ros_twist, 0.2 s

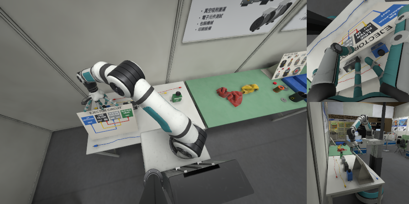R 455 471 292, -26 0 -97, 97 0 -26, 40, tips 0 -28 147, 113 -37 129, 16 23 146, -16 23 146, -113 -37 129. Base. Camera 9 176 976, 50 -11 -86, -21 -98 0

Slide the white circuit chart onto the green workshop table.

twist: {linear: {x: -0.010, y: -0.001, z: -0.025}, angular: {x: 0.00, y: 0.00, z: 0.00}}
gripper: {position: 0.040}
thumb: {thumb_x: 0.000, thumb_y: 0.000, thumb_z: 0.000}
index: {index_x: 0.000, index_y: 0.000, index_z: 0.000}
middle: {middle_x: 0.000, middle_y: 0.000, middle_z: 0.000}
ring: {ring_x: 0.000, ring_y: 0.000, ring_z: 0.000}
little: {little_x: 0.000, little_y: 0.000, little_z: 0.000}
cmd_vel: {linear: {x: 0.000, y: 0.000}, angular: {z: 0.00}}
